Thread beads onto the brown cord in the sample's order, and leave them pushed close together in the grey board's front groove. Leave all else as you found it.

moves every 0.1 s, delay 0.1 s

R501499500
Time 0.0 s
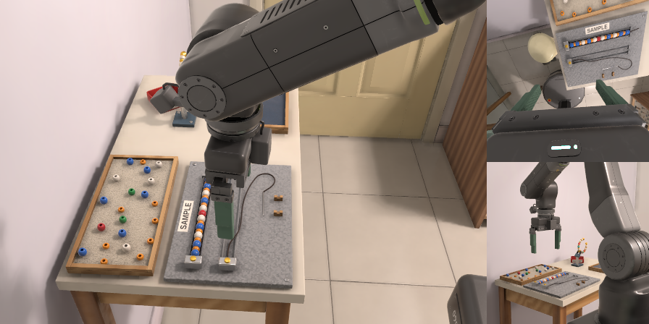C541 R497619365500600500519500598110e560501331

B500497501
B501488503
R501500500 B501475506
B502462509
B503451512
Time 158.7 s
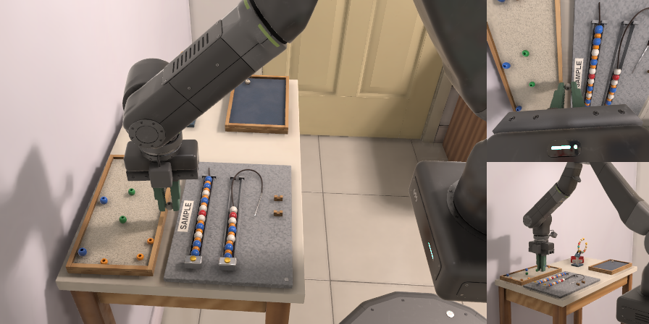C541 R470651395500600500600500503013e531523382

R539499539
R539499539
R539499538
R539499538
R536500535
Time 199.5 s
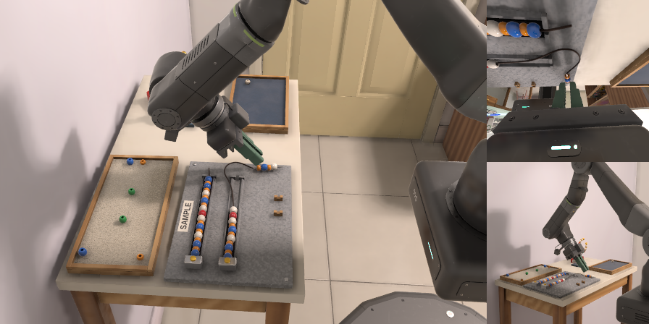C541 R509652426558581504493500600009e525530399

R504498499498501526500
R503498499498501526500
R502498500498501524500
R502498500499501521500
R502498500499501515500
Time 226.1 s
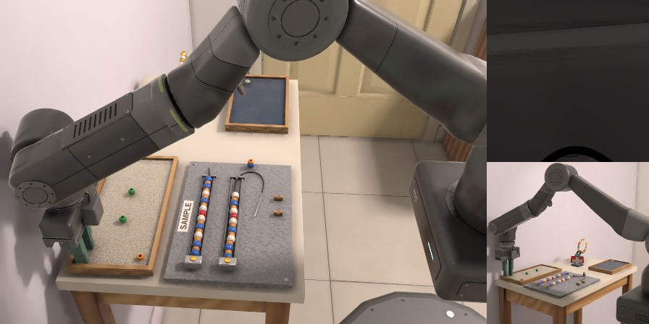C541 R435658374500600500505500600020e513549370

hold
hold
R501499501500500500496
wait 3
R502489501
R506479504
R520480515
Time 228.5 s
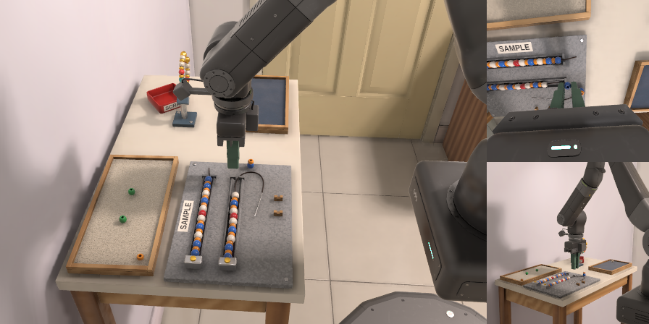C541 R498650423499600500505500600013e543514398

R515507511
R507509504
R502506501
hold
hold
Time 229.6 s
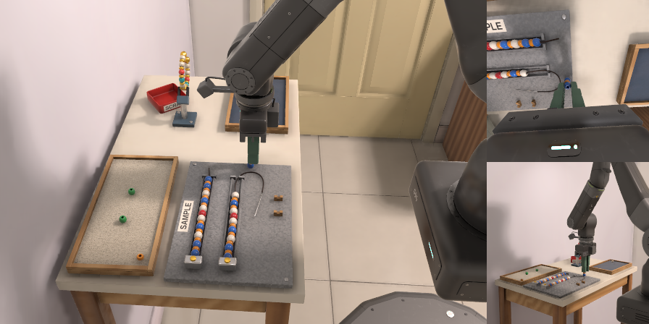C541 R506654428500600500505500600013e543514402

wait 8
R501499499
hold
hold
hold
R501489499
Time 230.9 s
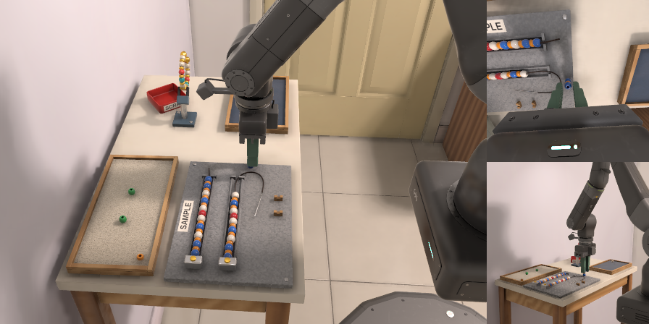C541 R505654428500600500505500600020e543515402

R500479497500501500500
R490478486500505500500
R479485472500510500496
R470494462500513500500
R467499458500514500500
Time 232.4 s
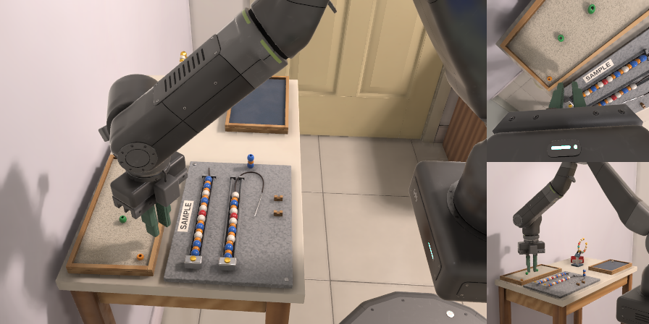C541 R464649378500600500563500578016e530525372

R486511492499505501500
R492512500
R497508503
hold
hold
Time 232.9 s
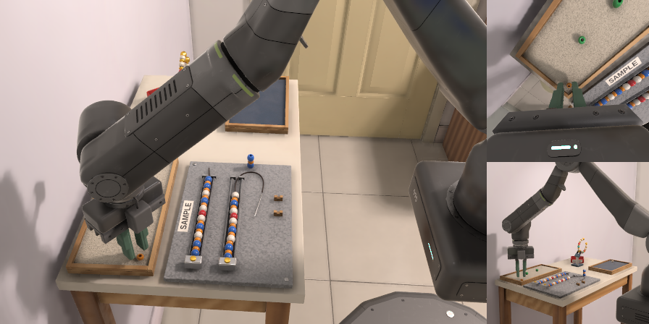C541 R457655373500600500569500573016e524532369

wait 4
R501499501
hold
hold
hold
R501503501
R501507501
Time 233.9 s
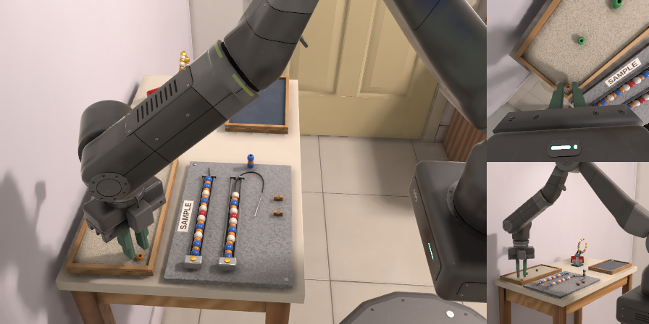C541 R457655373500600500569500573016e524532370

R501509501
R501508500
hold
R501501500
hold
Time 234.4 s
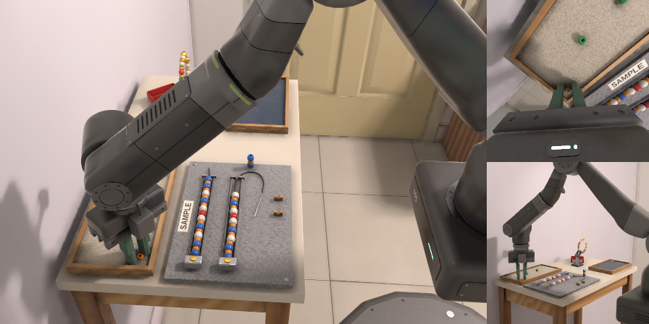C541 R457659373500600500569500573016e523534369

R501499501500500500493
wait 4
R501499500500500500497
hold
hold
R501490501
R504480504500502500500
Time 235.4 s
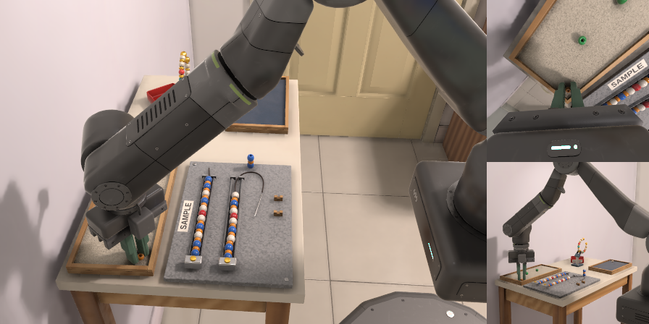C541 R457658373500600500569500573011e523534369

R514479517500508500500
R525485531500515500500
R532491540500519500500
R534494542500520500500
R535496542500521500500
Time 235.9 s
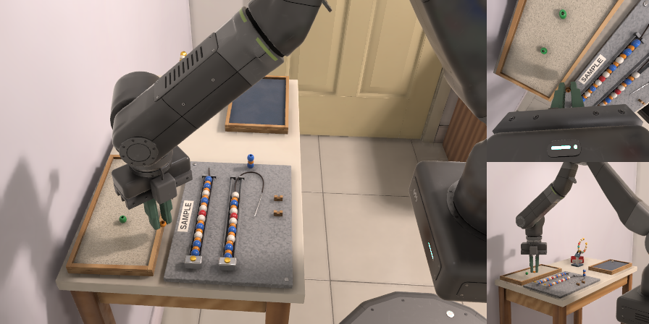C541 R468650386500600500583500555011e530525376

R535496541500521500500
R535496541500521500500
R534496541501520500500
R534496541501520499500
R534496540500521499500
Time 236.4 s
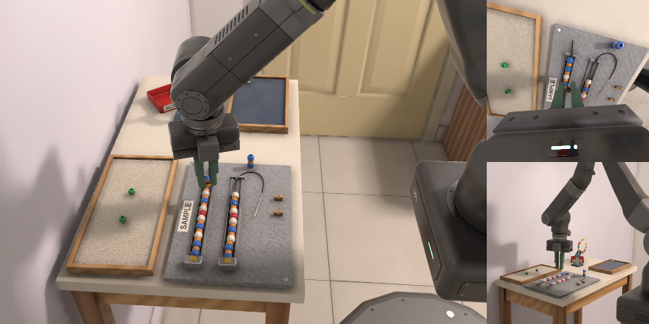C541 R486648408499600500598501520011e538517388

R534496540500521500500
R533496539501520500500
R527498532501516500500
R521502523500511500500
R512506513500506500500
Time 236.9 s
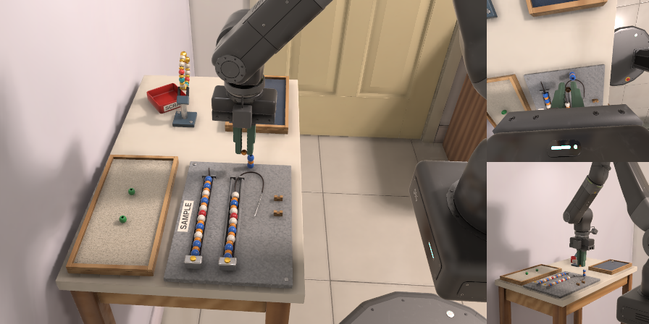C541 R502647427500600500599500486011e546512399

R505508505501503500500
R502506501
R501502499
hold
hold
hold
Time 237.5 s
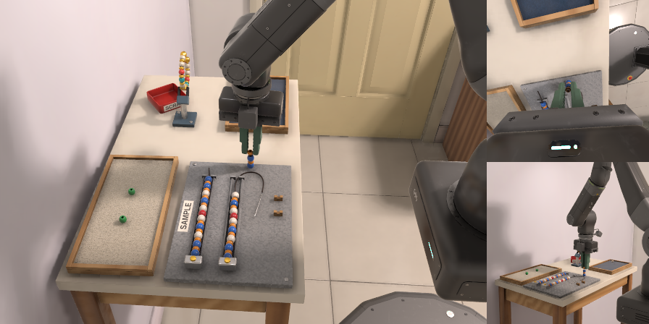C541 R504650430500600501598500482011e545513402

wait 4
R501501499499500500500
R501503499499500500508
hold
hold
hold
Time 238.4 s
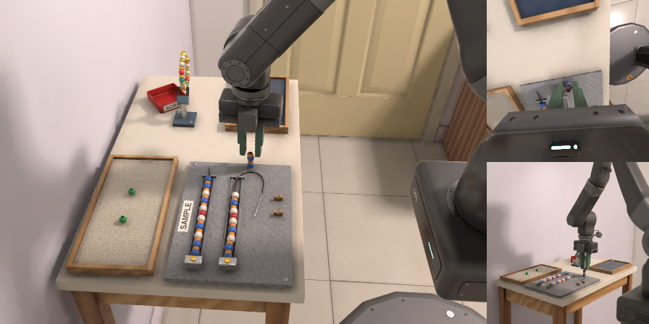C541 R504651430500600500598500482019e544514402

hold
R501500500
hold
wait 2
R501489499
R502481497499500500500
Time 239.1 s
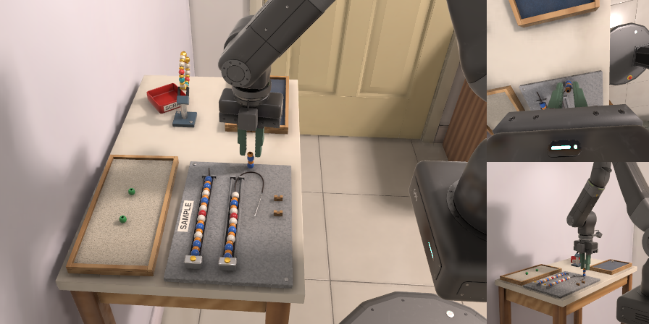C541 R504651430500600500598500482019e544514402

R504482488491501502500
R506491478482503504491
R506498471476503505500
R507503468474503505500
R507505467473503506500
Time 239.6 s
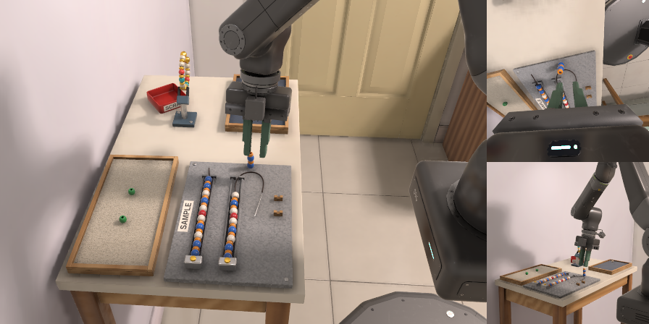C541 R506645420494596474598501478015e550510404

R506507469473503506500
R505511476475503506500
R504516483479502505500
R503518491484501504500
R502517496489500502500
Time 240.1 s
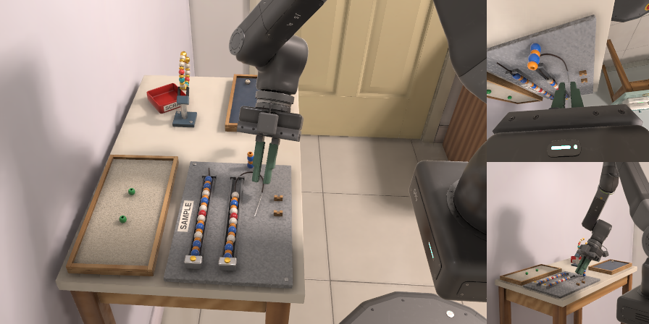C541 R509652407483576437597500474010e544518418

R501510499495500501500
hold
hold
R501500499500500500500
R501500499
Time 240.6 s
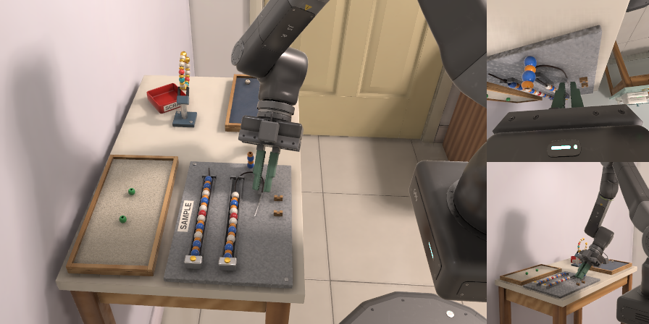C541 R509655407481571432596500474010e540524424

hold
hold
R501503499
R501507499500500500490
R501506500
R501502500
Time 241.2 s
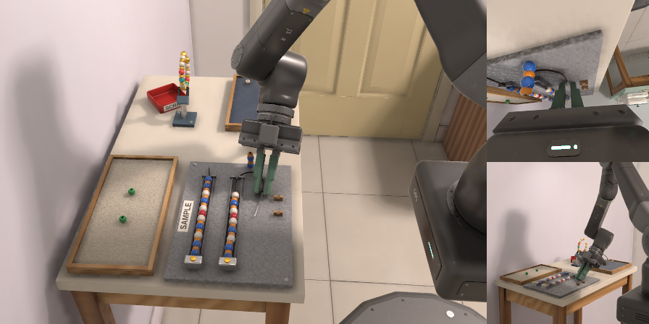C541 R509657407482571432596500474010e539526424

hold
hold
hold
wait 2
R502491499502497503500
R502481499504494506500
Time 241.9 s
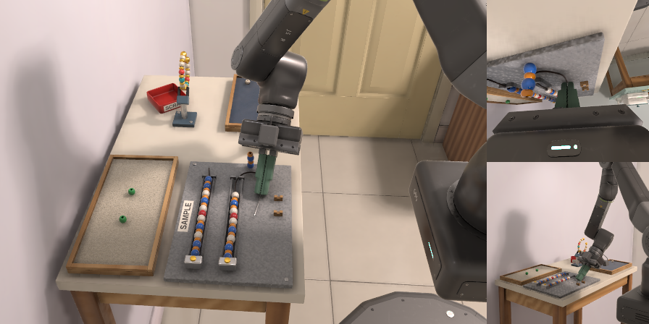C541 R509657407482571432597500474001e538526425

R502476500507489510500
R502477502510484513500
R502480503512481516500
R502482503513481517500
R502483504512481516500
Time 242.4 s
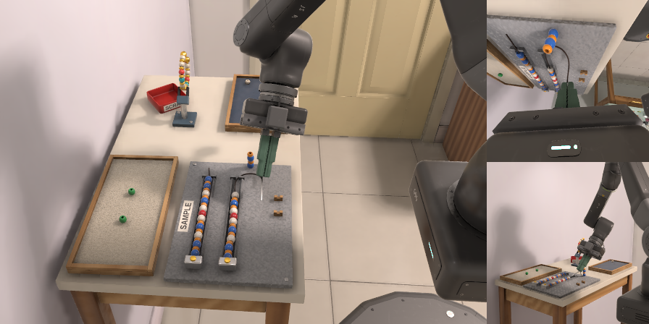C541 R509646408481577440597525502001e547516417

R502482504512481516500
R501483505512481516500
R501484505512481517500
R501487506512481517500
R501489506513481516500
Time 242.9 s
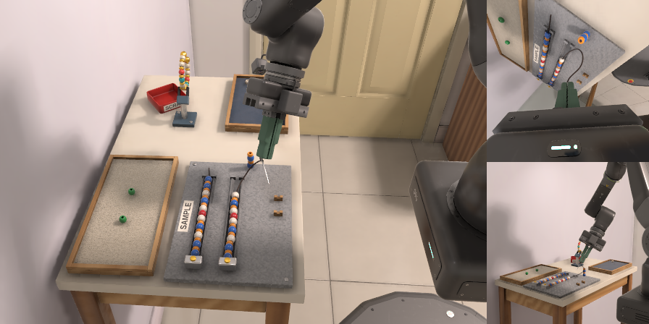C541 R510637411476584451578547542001e558507410

R500493507513481516500
R500496508512481517500
R499498510512481517500
R499498510512481516500
R499499510512481516500
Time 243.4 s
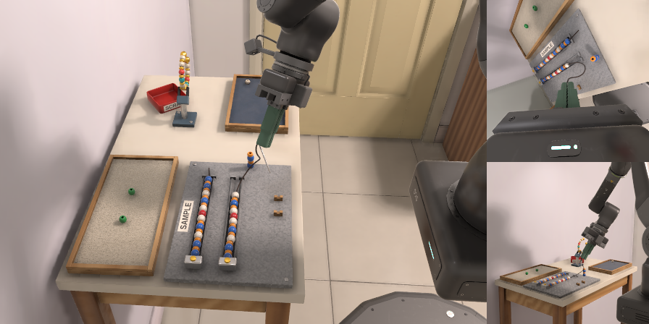C541 R509635416466585460541552575001e564503408

R499499510513481517500
R498499510513481517500
R498499511512481517500
R498499511512481517500
R498498511513481517500
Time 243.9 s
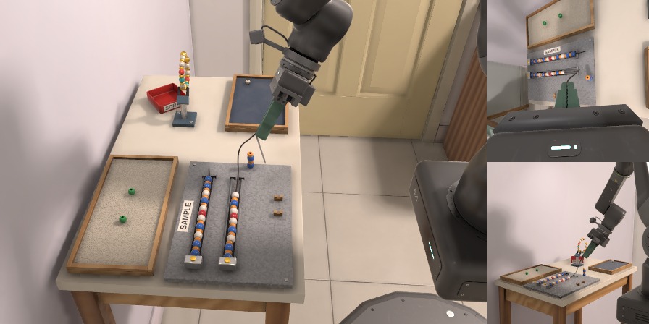C541 R508634422453581465497538592001e566503410

R497498510513480516500
R497499510512480516500
R497499509512481516500
R497498509511483515500
R498501506508488511500
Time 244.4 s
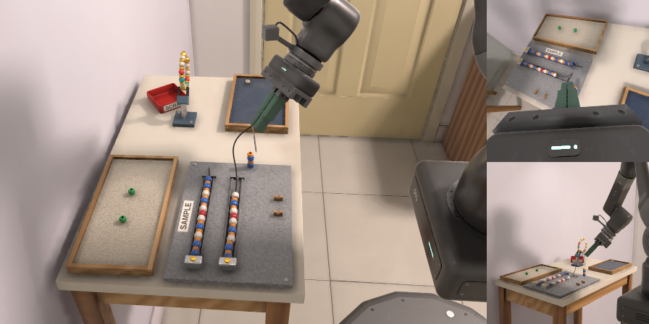C541 R506634427442574465457510590001e567505417

R499505504505493507500
R500504501502496504500
hold
hold
hold
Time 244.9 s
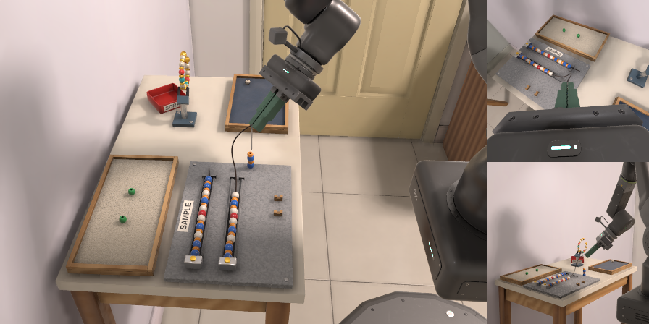C541 R506635429439570463448500585001e565507422

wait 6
R500500498
hold
hold
hold
R500502499501500500500
R500505499502500500500
R500508499
